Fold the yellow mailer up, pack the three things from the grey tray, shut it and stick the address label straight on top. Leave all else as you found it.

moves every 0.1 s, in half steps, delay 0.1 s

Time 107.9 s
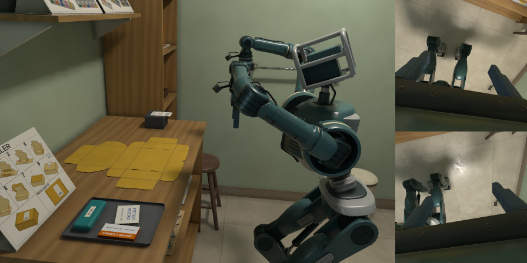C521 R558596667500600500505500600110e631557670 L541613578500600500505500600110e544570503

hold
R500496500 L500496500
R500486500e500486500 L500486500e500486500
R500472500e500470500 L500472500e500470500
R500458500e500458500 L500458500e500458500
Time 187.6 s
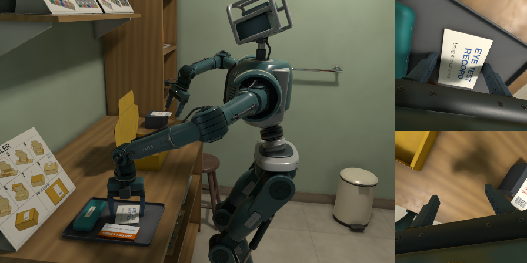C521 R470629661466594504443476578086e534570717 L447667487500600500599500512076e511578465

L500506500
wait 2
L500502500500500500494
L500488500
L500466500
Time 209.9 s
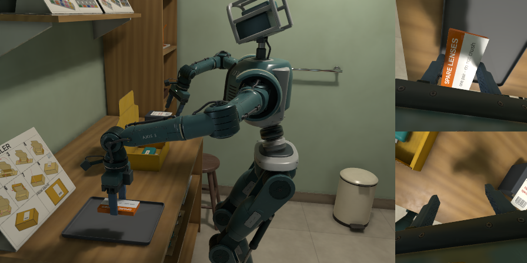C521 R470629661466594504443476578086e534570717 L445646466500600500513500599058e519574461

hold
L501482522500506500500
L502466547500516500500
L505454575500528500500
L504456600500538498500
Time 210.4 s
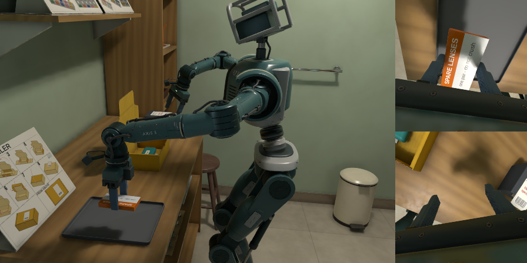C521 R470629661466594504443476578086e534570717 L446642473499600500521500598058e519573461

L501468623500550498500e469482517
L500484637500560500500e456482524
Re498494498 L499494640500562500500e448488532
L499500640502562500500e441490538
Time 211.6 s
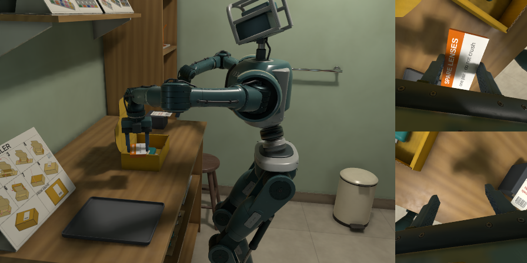C521 R470629661466594504443476578086e534569717 L445636559501600499600499508058e482567499

L501502623502522502500e463502599
L501502615502512500500e471500599
L503506612500506500500
L504514610
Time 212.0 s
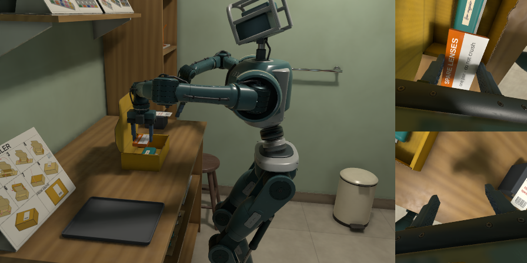C521 R470629661466594504443476578086e534569717 L446637585501600500600499493058e475568520

L502536584
L501558551
L499574521e498538527
L499578504e500536516
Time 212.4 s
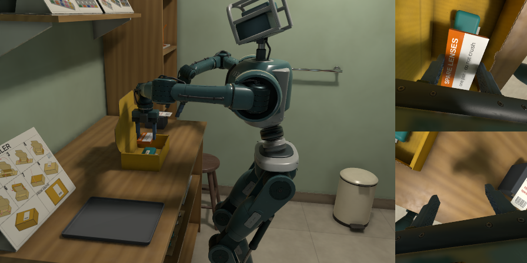C521 R470629661466594504443476578086e534569717 L446648601500600500600500493058e474575533

L500568500
L500550498
L500526498
hold
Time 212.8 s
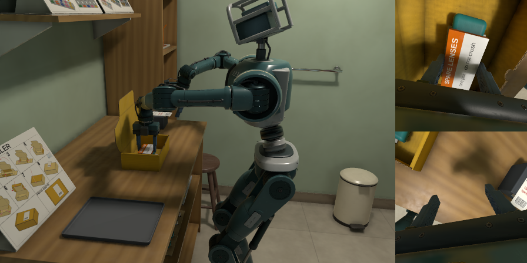C521 R470629661466594504443476578086e534569717 L446658601500600500600500493058e474580534

L500502500
hold
R500500500500500500460 L500502500500500500515
hold
hold
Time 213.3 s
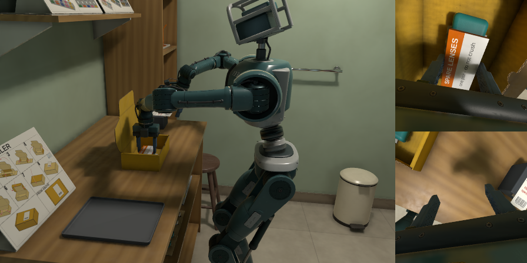C521 R470629661466594504443476578077e534569717 L446659601500600500600500493064e474581534

hold
hold
hold
hold
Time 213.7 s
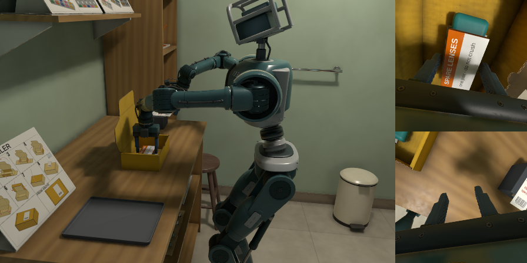C521 R470629661466594504443476578046e534569717 L446659601500600500600500493073e474581534

hold
L500496500
L500476500
L500450500
L502414500500494500500
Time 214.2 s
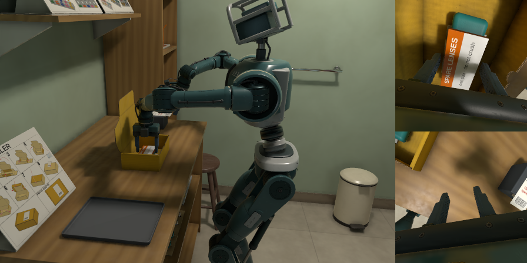C521 R470629661466594504443476578046e534569717 L446656601500600500600500493073e474578533

L508386500500486500500e501434485
L508366500500482500500e505424485
R500500500 L508362498500480500500e508428488
L506368499500482500500e511432493
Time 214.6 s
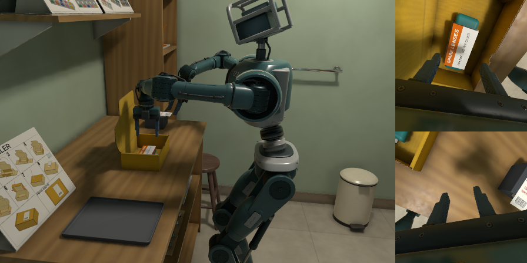C521 R470629661466594504443476578046e534569717 L448628600500600500600500504073e474564530

R497502497500496498500 L504378499500482500500e512438499
R490506474495480497500 L500402500500478500500e511452504
R480514449488460492500 L494424499500472500500e511462504
R472518430481444490500 L483436498502460502500
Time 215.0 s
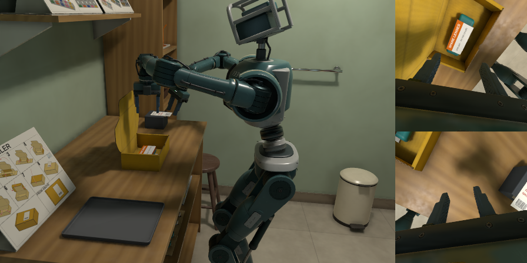C521 R469630658467594498435479573046e532570716 L448608600499600500598501518073e477553530

R470520423479438490500 L472440496505446503500
R471520418477436491500 L462446496505430505500
R472520420477434491500 L456450496506420507500
R474518428479440490500 L454460496506420507500e509474514
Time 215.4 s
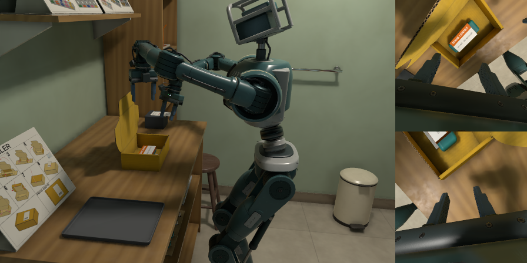C521 R462634641481594471409493540046e521573710 L442595599496600503582502557073e479548531

R480514441484450491500 L456466494506424507500e510476516
R490508463491468496500 L457468493506428507500e508480519
L462470494505432505500e507486521
R500500498 L464472496505436505500e507488521
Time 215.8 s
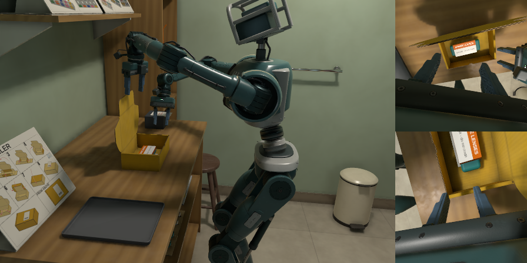C521 R459636631495591458401500511046e514576705 L432587598489599503534501594073e480543535

L469478497503446505500
L481486496503466503500
L493496497
R500500502
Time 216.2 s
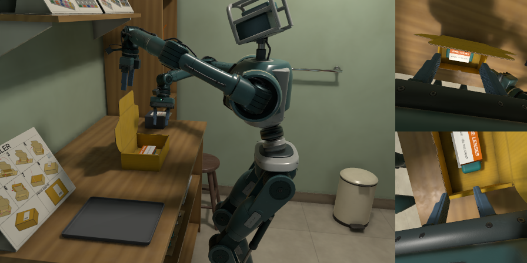C521 R459637631495591458401500511046e514576705 L428584598486599502509500600073e481542538

hold
hold
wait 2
R500500502
hold
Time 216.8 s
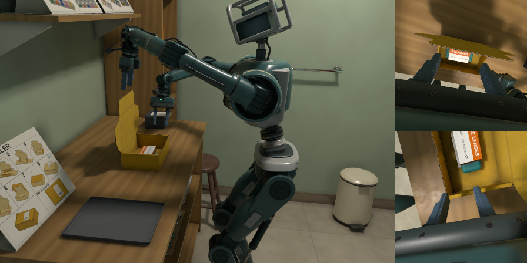C521 R459637631495591458401500511046e514576705 L427584597486599502509500600073e481542538

hold
hold
R500520498
R502540498 L498502500
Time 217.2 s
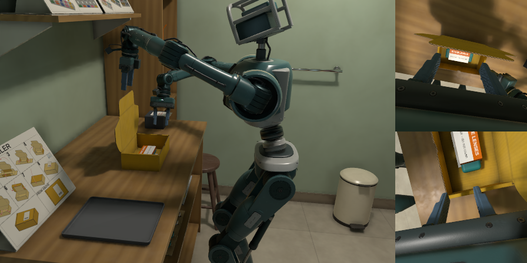C521 R459639631495591458401500511046e514577705 L428584597486599502509500600073e481542538

R502556498 L485520499
R502560498e497520497 L475538499
R502554498e494520493 L477544499
R500540498e497512497 L489540498
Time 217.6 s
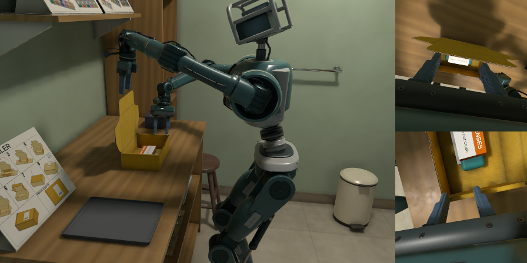C521 R459648631495591458401500511046e513581704 L424590597487599502509500600073e480546539

R500534502500500500500 L508534498
L518530498
L528520498
L536522496
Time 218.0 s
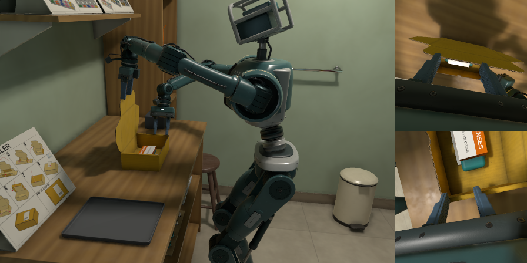C521 R459648631495590457401500511046e513581704 L429594597485599501509500600073e479546535

L540526495e503492469
L540528495
L540532495
L538536496
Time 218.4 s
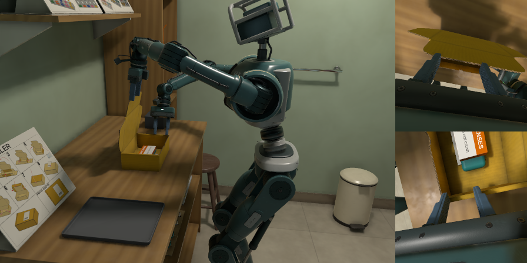C521 R459648631496590457401500511046e513581704 L438595596484599501509500600073e480544528

L538542496
L538550496
L530564495
L522570497
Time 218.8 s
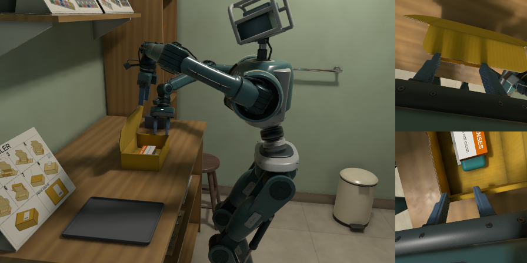C521 R459648631496590457401501511046e513581704 L447604595485599501509500600073e480545524

L510568498e492518494
L500568498500500498500
L486568501
L476564501
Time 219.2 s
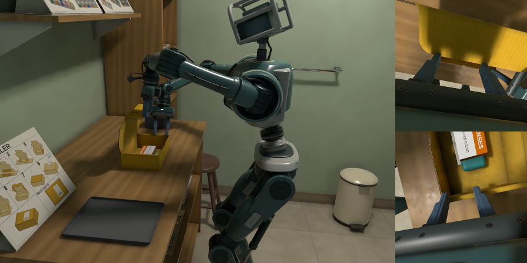C521 R459648631496590457401501511046e513581704 L448615595486599501509500600073e478549524

L462554503
L458544503
L469530501
hold
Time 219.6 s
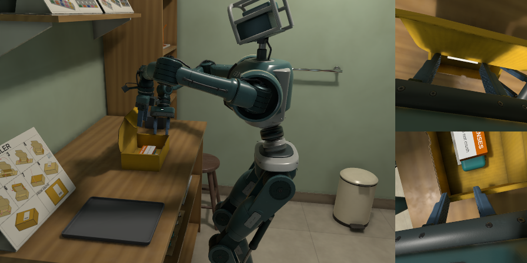C521 R459648631496590457401501511046e513581704 L441624595486599501509500600073e476555526

hold
L494502501
hold
hold
